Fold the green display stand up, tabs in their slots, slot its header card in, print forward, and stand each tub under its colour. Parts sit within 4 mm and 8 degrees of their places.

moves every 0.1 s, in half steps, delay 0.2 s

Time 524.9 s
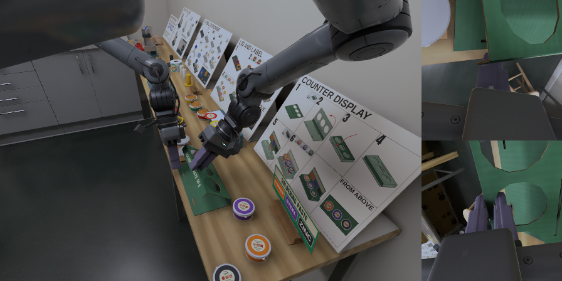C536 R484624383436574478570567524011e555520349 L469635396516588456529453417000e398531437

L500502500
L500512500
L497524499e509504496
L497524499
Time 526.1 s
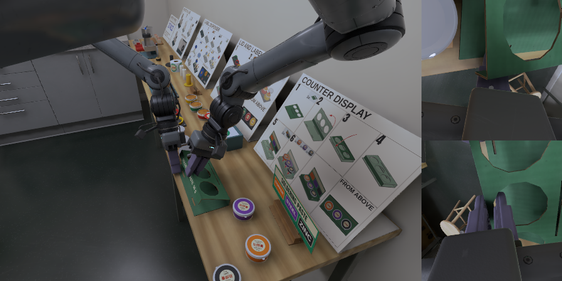C536 R481630382459590486585543529011e552521351 L469639396516588456529453417000e400532436

R497524497510498469500
R499522498509500472500
R500520500508500474500e465506525
R500512500506500484500
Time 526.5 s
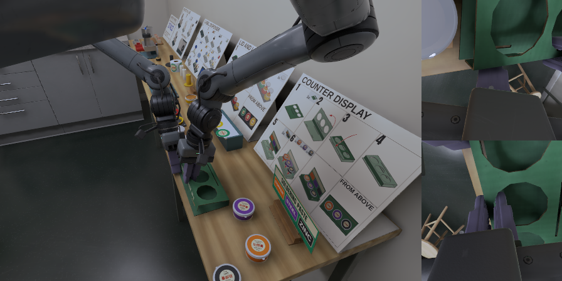C536 R480635381482598494593519532011e546523356 L469639396516588456529453417000e400532436

hold
hold
hold
R503500501
R503500501499500498500
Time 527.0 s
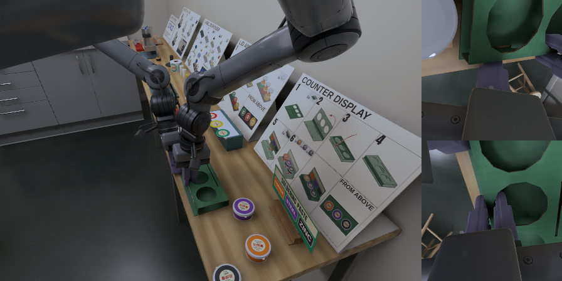C536 R480637381488599496594512533011e543523358 L469639396516588456529453417000e400532436

R503502501500500496500
R500504500503500492500
R500504500502500490500
R500504500503500492500
